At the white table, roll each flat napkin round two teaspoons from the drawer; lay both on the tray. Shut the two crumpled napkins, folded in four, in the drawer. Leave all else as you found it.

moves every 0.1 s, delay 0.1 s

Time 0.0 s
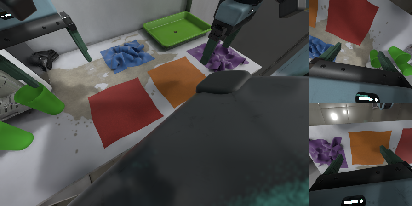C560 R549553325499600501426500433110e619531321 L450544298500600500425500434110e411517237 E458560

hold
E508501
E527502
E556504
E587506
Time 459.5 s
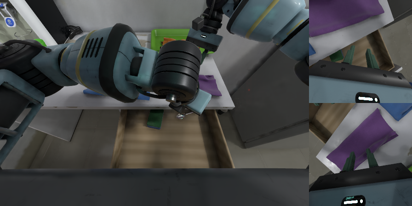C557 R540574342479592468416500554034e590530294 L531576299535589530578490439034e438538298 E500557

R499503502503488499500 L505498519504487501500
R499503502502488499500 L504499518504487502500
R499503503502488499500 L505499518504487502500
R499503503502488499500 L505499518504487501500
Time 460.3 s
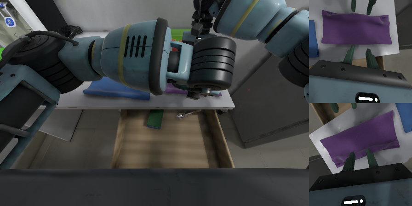C557 R539577345494595469402500519034e582529296 L536576316515585550596499473034e452535297 E500557

R499504502502490500500 L504510519503488500500
R500508501502493499500 L503511517502490500500
R499511500501496499500 L502509514502492500500
R499510500 L501506510501494500500
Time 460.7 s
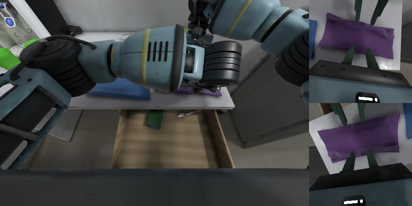C557 R539580345498596471400500506034e581530296 L537580324505583555600500490034e458537295 E500557

R500508500 L501504506501497499500
R500505500 L501502503501499499500
hold
hold
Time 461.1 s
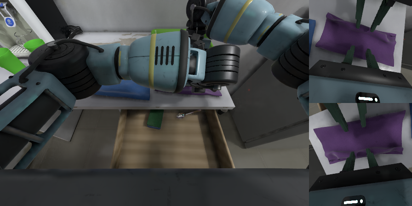C557 R539582345499596471400500505034e581531296 L538582327503583556600500495034e459537295 E500557

hold
R499502500 L500502500
R499504500 L499504500
R499507500500499500500 L499507500
R499509500 L500509499499500501500
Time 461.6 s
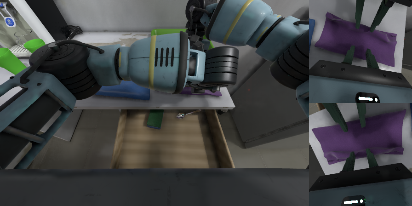C557 R538584345499596471400500505034e581532296 L538583327503583556600500495034e459538295 E500557

R499510499 L500511499
R499509500500500501500 L500510500
R499507500 L499508500
R499505500 L500505500500499500500
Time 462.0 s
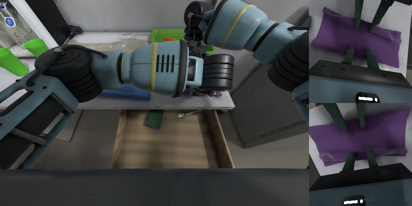C557 R538588345498596471400499505034e581534296 L538587326503583556600500495034e459541295 E500557

R500503500 L500503500
hold
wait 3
R500502500 L500501500
L500502501
